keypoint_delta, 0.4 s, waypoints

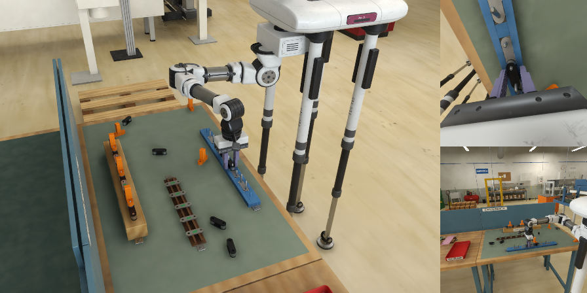R 44 849 1119, 0 100 0, -93 0 -37, 27. Base. Camera 1738, 0 57 82, 100 -1 0

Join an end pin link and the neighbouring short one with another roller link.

R499484500505500502495500498 B500500500
